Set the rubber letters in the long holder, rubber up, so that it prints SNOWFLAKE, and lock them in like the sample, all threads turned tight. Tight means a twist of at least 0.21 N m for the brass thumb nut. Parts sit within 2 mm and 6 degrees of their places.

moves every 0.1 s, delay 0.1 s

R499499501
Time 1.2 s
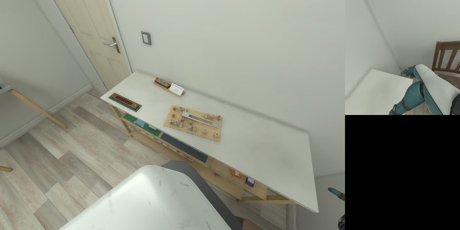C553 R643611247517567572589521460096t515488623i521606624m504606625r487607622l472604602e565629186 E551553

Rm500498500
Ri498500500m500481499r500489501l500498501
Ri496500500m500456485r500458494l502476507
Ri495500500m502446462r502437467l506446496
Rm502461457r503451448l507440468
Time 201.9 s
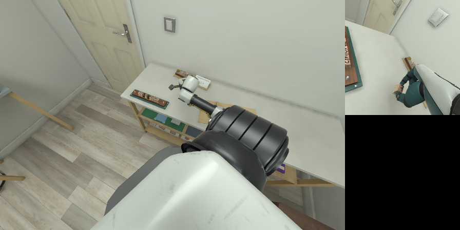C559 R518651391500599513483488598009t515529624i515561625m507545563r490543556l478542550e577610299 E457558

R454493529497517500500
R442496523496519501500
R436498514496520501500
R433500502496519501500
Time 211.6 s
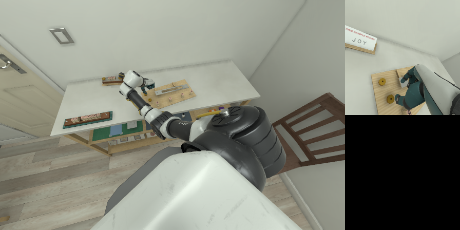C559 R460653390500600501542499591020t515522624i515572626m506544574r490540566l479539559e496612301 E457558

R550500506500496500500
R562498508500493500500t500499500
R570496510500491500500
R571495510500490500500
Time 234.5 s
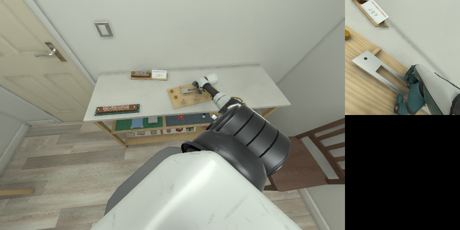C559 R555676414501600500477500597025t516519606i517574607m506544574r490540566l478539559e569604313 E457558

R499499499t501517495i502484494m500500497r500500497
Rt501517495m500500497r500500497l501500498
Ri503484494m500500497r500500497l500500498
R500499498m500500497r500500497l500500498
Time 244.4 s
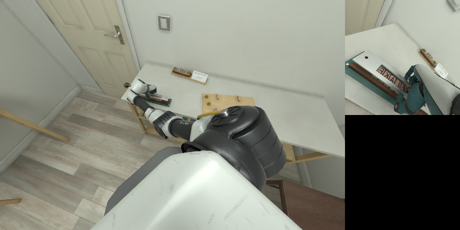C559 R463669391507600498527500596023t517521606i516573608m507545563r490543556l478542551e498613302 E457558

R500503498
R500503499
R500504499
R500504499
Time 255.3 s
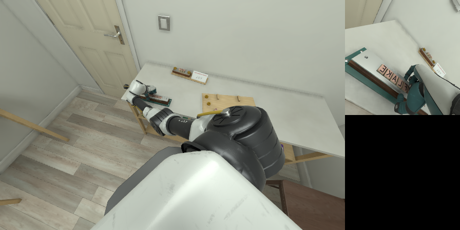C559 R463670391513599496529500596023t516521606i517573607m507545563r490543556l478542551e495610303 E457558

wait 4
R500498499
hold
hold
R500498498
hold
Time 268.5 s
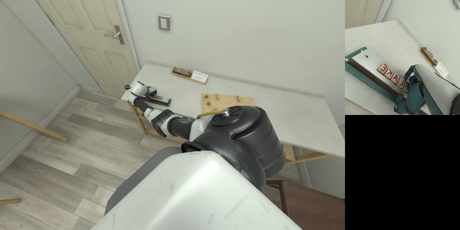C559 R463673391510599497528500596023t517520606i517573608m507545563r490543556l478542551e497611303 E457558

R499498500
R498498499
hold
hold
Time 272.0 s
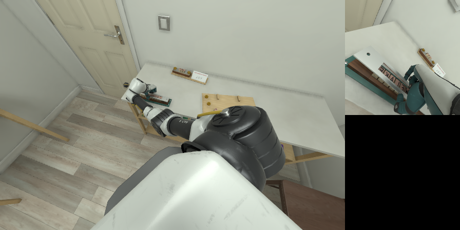C559 R463668391512599495528501596023t517520606i517573608m507545563r490543556l478542551e496610303 E457558

R500503498499499496500
R500503499500500497500
R499503499500500497500
R499504498499500496500
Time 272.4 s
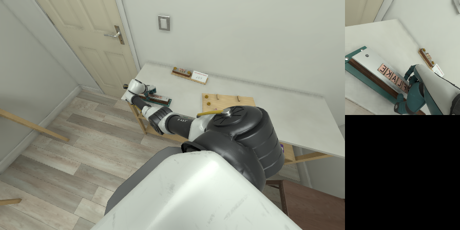C559 R463670391517598494528501596023t516520606i517573608m507545563r490543556l478542551e494608305 E457558

R500503498499500496500
R500503498499500497500
R500503499
R500502499
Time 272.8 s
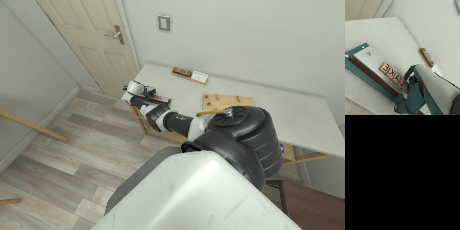C559 R463673391522597493528501596023t517520606i517573608m507545563r490543556l478542551e491604307 E457558

R501497498
hold
hold
hold
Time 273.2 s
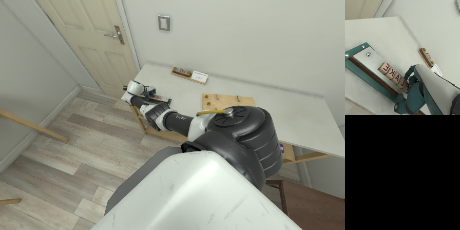C559 R463672391522597493528501596023t517520606i517573608m507545563r490543556l478542551e491605307 E457558

hold
hold
R500498499
R500498499500499500500
hold
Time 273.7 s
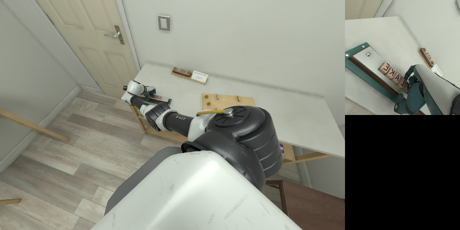C559 R463672391522597493528501596023t517520606i517573608m507545563r490543556l478542551e491605307 E457558

R500498499501499502500
R500498499502499503500
R501499499502500504500
R501499499501500503500
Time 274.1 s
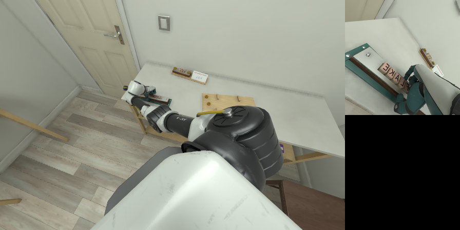C559 R463673391519598494527500596023t517520606i517573608m507545563r490543556l478542551e492606306 E457558

R500499499501500503500
R500500499
R500502499
R500498499t502517495i502484493
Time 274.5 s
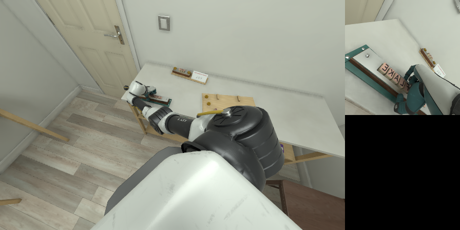C559 R463673391516599496527500596023t517520606i517573608m507545563r490543556l478542551e494608305 E457558

R500497498
hold
hold
hold
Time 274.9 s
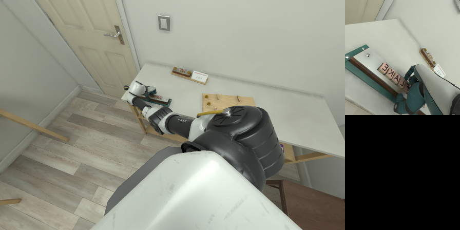C559 R463673391516599495527500596023t517520606i517573607m507545563r490543556l478542551e494608304 E457558

hold
Rt500510498i501491497
R500498499t500501500i500499500
Rt500498500i500501500
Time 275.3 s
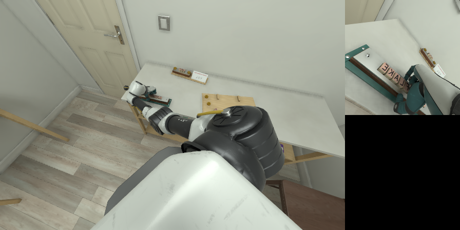C559 R463673391516599495527500596024t517520607i516573607m507545563r490543556l478542551e494608304 E457558

Rt498496500i500503500
Rt498495501i499504500m500499502r500499502l500499501
Rt498495502i499505501m500499506r500497503l501498503
Rt500499501i500503501m500498507r500497504l501497504
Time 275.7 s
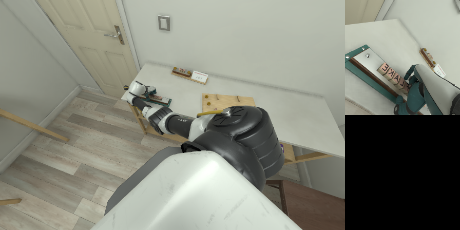C559 R463673391516599495527500596030t516515608i516577608m507544564r490542557l478541552e494608304 E457558

Ri500501500m500499507r500499506l501499505
Ri500499500m500500503r500500505
Rm500500503r500500504l500500502
Rm500501504l500500502
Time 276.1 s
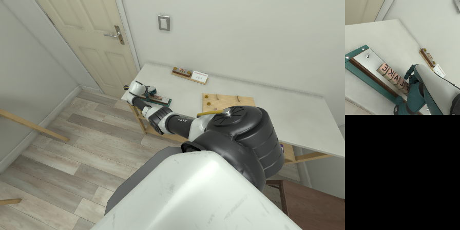C559 R463672391516599495527500596031t516515608i516579608m507543571r490540564l479539557e494608305 E457558

Rr500500502
Rm499501504l500500502
Rm499501504
hold
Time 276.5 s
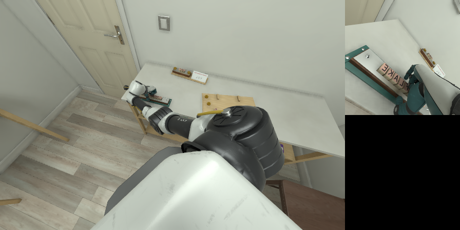C559 R463672391516599496527500596030t516515608i516579608m506543573r490540566l478539559e494608305 E457558

hold
Rm500501503
hold
R501498498
R501489498
R501479498m500501502
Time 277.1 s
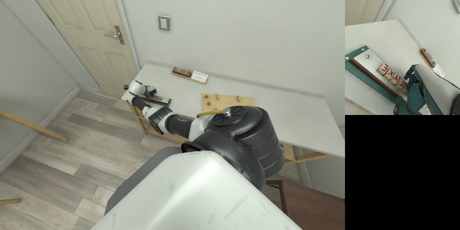C559 R463672391516599495527500596031t516515608i516579608m506544576r490540566l478539560e494608305 E457558

R500470499m500500499
R499468499m500500498
R499474499m500499498
R500483499
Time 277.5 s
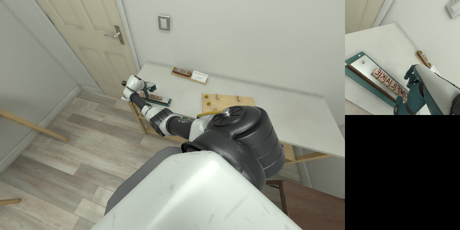C559 R463662391516599495527500596031t516515608i516579608m506544575r490540566l478539560e495610303 E457558

R500491499
hold
hold
hold
R500498498
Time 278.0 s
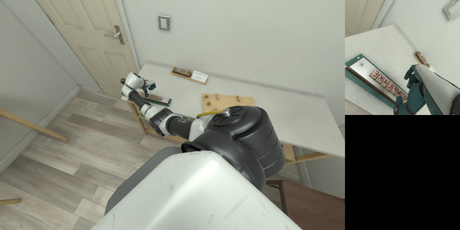C559 R463659391516599495527500596031t516515608i516579608m506543575r490540566l478539560e495610303 E457558

Rt500498504i500504506m500500505
Rt501491512i502513514m499503523
Rt502482515i505521515m499526543
Rt498477510i507520508m501558542
Rt499484503i506511502m501557524
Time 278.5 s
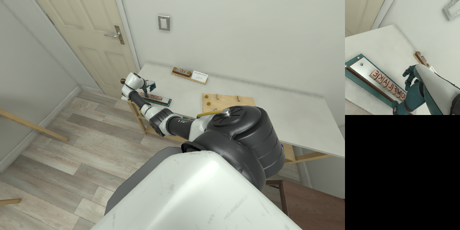C559 R463659391516599495527500596074t517497624i520602625m505570620r490540566l478539560e495610303 E457558

Rt498491499i503504499m501533504
Rm500513499
hold
Rt500504501i501500500m500497500
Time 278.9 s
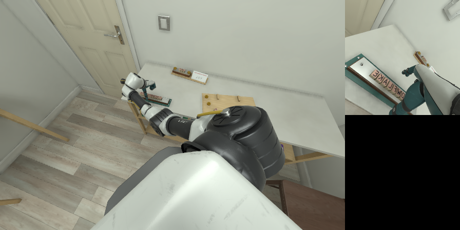C559 R463659391516599495527500596096t515488623i523602626m506606625r490540566l478539560e495610303 E457558

R508493498500502500500t500517501i501490500m500488500
R519487497500505501500t500516501m500488500
R539483494501509502500t500512500i500492499m500488500
R556484491501514502500t500512500i500492499m500488500
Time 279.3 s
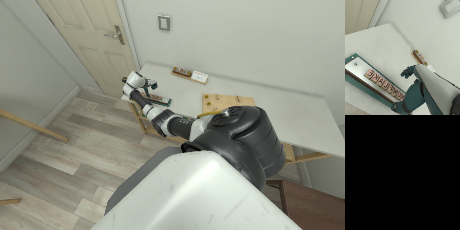C559 R468656391515599495531500595074t515504624i524592626m506594625r490540566l478539560e497611303 E457558

R569488489501517502500t500514500i500489500m500488500
R572491489501518503500t500513500i500489500m500488500
R573493489501518503500t500509500i500488500m500488500
R573495489501518502500t500502500i500495500m500495500
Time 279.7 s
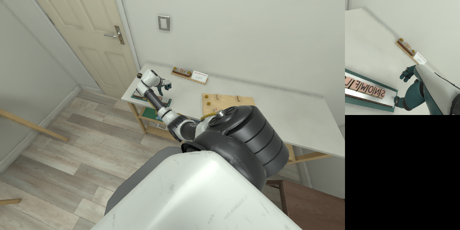C559 R493652387510599494551500586045t515518624i524579626m506578625r490540566l478539560e514620301 E457558

R572496490502518502500t500502500i500495500m500496500
R573498489502518502500t500503499
R572499489502518502500t500499500m500499500
R572500489502518501500t500504499i500497499m500498499
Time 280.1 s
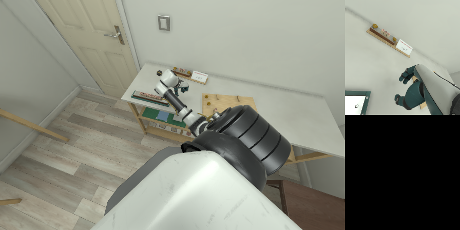C559 R521652384505600495570500572036t515522624i524573626m506573625r490540566l478539560e539623301 E457558

R571502489502517501500t500499500i500499500m501500500
R571503489502517501500
R568505489502517502500i500501500
R565507490502517502500
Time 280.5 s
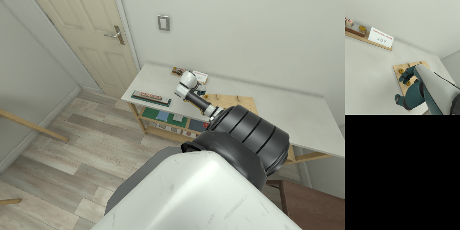C559 R548654380502600497584500554035t515521624i524572625m507572625r490540566l478539560e570613301 E457558

R555510491502514501500
R545512493501512501500
R529512495501508500500
R516511498500505500500
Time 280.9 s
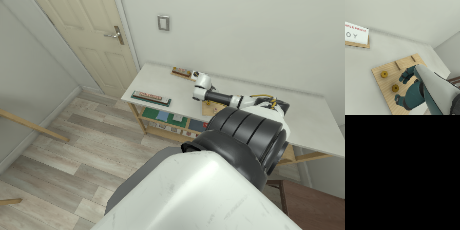C559 R568658377500600500593500538036t515521624i524572625m507573625r490540566l478539560e592590305 E457558

R506508498500502500500
hold
hold
hold
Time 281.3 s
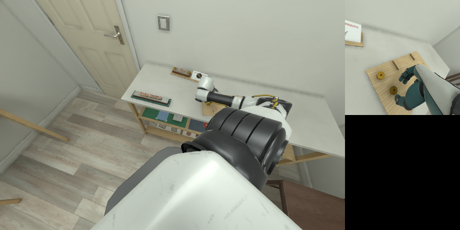C559 R572661377500600500594500535036t515521624i524572625m507573625r490540566l478539560e593589304 E457558

hold
hold
R498498501
hold
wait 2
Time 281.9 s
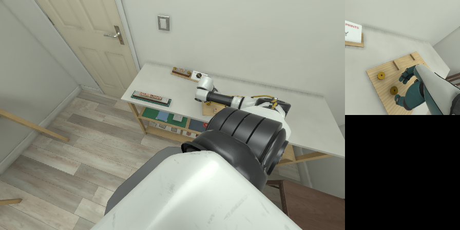C559 R571661377500600500594500535036t515521624i524572625m507573625r490540566l478539560e593590304 E457558

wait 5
R500511500
R500523500500500499500
R499527499
R499521499
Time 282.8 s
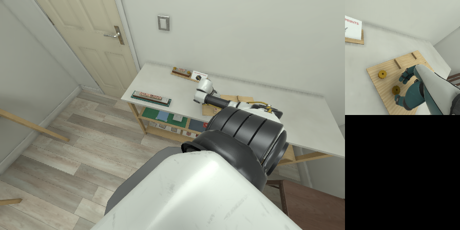C559 R572667377500600499594500535036t515521624i524572625m507573625r490540566l478539560e590596301 E457558

R499511499
hold
R499499500
hold
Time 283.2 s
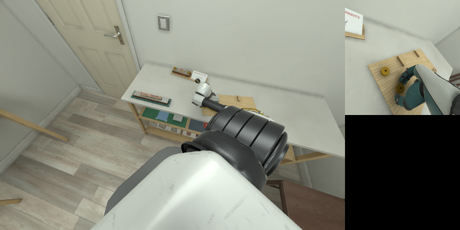C559 R572672377500600500594500535036t515521624i524572625m507573625r490540566l478539560e585603298 E457558

hold
Rt500504500i500496500m499495500
hold
Rt500504500i500496500m500495500
Rt500503500i500496500m500495500
Rt500503500i500496500m500495500
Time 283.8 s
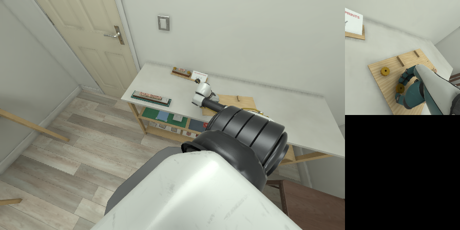C559 R572672377500600500594500535028t515525624i524568625m506568625r490540566l478539560e585604298 E457558

Rt500503500i500496500m500495500
Rt500498500i500496500m500500499
Rt500498500i500496500m500500499
Rt500504499i500499500m500497499
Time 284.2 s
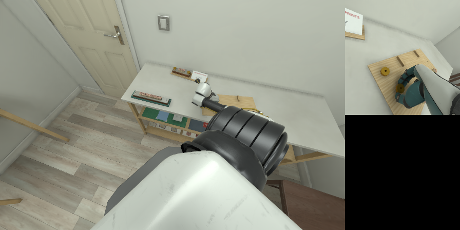C559 R572672377500600500594500535023t515525624i524564625m506564626r490540566l478539560e585604298 E457558

Rt501511498i499498499m500494499r500500498l501500498
Rt501509499m500495499r500500497
Rt500509498i499497498r500500497l501501497
R500490500t500509498i499496499m500495498r500500497
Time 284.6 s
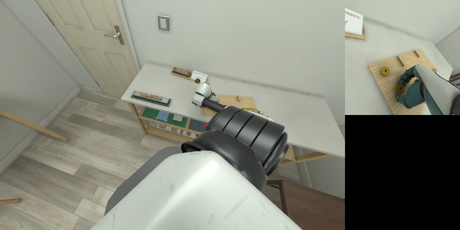C559 R572672377500600500594500535021t515526624i523563625m506563625r490540564l479539558e585604298 E457558

R500476500t500510498i500495499m500494498r500500497l501500498
R493464504500491500500t501511498r500500497l500500498
R481462511500475500500t501512497m500493497r500500497l500500498
R468469517500459500500t501513496i499495498m499492497l500500498
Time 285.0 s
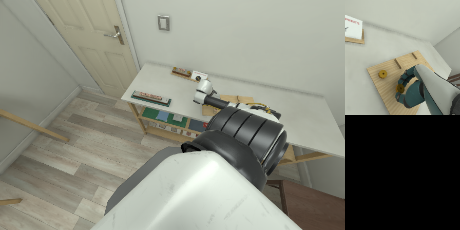C559 R571665378500600500592500538021t515527624i524563625m506563625r490540561l479540555e590595301 E457558

R458479520500448500500t501514496i499494498r500501497l500501498
R453488520500443500500l500501498
R452493519500440500500l500501498
R455495516500443500500r500501499
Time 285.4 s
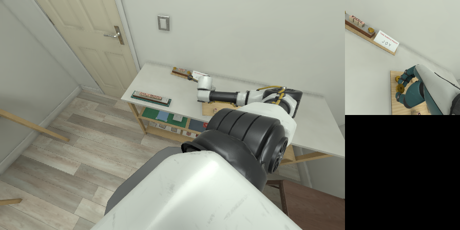C559 R557656385501600500553500585020t515527624i524562625m506562625r490541558l478541553e597579308 E457558

R461496512500449501500
R465497509501455501500
R470497507501461501500r499501499l500501499
R472497505501464501500
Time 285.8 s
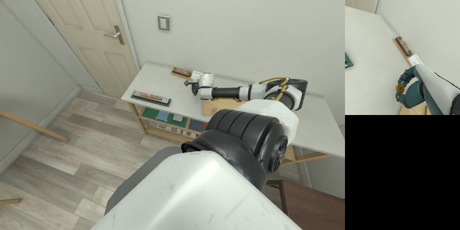C559 R540655390501600500479500598020t515527624i524562625m506562625r490542557l478541551e596577310 E457558

R475497504501467500500
R476498503501469500500
R476498502500470500500
R476498501500469500500
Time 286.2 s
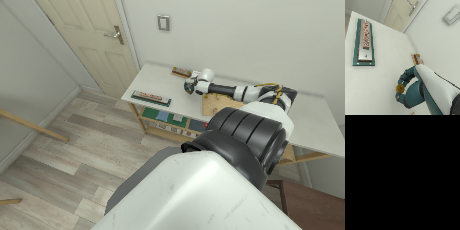C559 R532655391501600500444500583020t515527624i524562625m506562625r489542556l478542551e593582310 E457558

R475499499500468500500
R474499498500465500500
R471499497500462500500
R468499495500458500500
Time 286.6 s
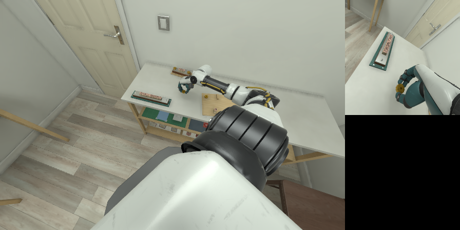C559 R523655391500600500414501552020t515527624i524562625m506562625r489542556l478542551e585591313 E457558

R463501493500453500500
R460502490501447500500
R456503487500443500500
R457504484500443499500
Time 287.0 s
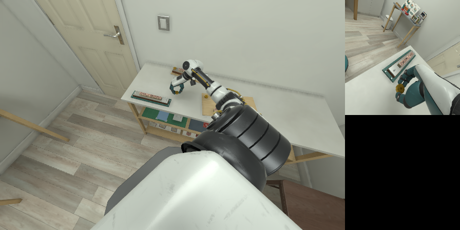C559 R509656389500600500400500492020t515527624i524562625m506562625r489542556l478542551e562602320 E457558

R461505483500449499500
R469508483500457499500
R482510488500472499500
R493512493500486499500
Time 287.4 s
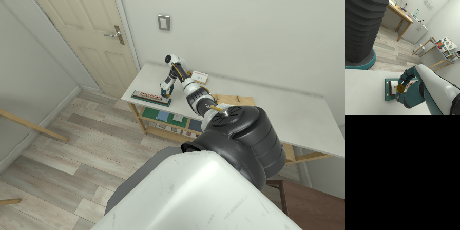C559 R493659382499600500432499427020t515527624i524562625m506562625r489542556l478542551e527600327 E457558

R501509497
hold
R500499499501500499500
hold
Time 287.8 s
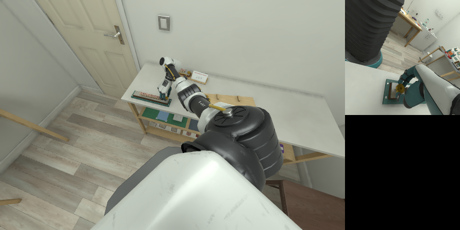C559 R493662382499600500437499423020t515527624i524562625m506562625r489542556l478542551e524599328 E457558

Rm500492497r500501500
hold
R501498498
hold
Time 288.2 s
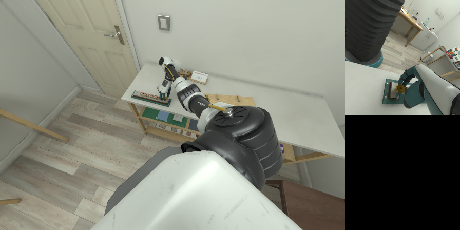C559 R492662382500600500437500422020t515527624i524562625m506562625r490543556l478542551e523599328 E457558

hold
hold
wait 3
R500498497
R501498496t500513497i498495499m500491496
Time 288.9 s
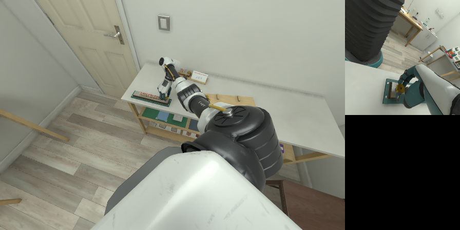C559 R492663382500600500437500422020t515527624i524562625m506562625r490543556l478542551e524599328 E457558

R501500496
R501502497
R500504498
R500504498
